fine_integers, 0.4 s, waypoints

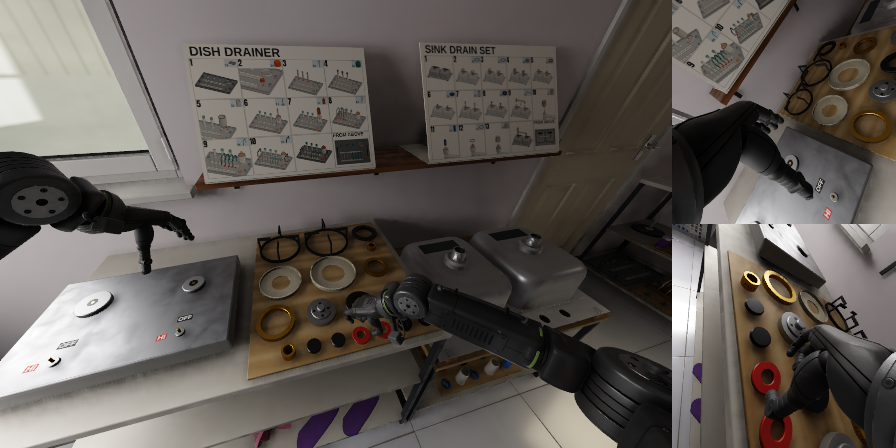R 477 33 825, 0 0 -100, 26 96 0, 33, tips 13 7 97, 13 69 94, 5 36 62, -9 34 55, -18 33 50. L 387 417 1086, 0 0 -100, -100 0 0, 81, tips 13 10 103, 18 -89 104, 3 -90 105, -11 -90 102, -24 -88 86. Base. Camera 139 23 1376, 80 19 -56, 23 -97 0
47696,3324,82503,-4176,-31135,40,3328,1269,681,9663,1264,6888,9379,504,3649,6221,-859,3403,5513,-1796,3259,5013,38666,41705,108619,22185,-22202,14,8060,1264,1037,10329,1773,-8906,10425,335,-8955,10524,-1055,-9011,10210,-2365,-8789,8573,0,0,0

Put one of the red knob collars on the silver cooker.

47585,3354,80505,-4186,-31136,34,3497,1280,634,9333,1267,7158,9374,504,3650,6301,-857,3385,5608,-1734,3257,4960,38676,41710,108617,22200,-22203,11,8060,1264,1037,10329,1773,-8906,10425,335,-8955,10524,-1055,-9011,10210,-2364,-8789,8573,-2,-4,0
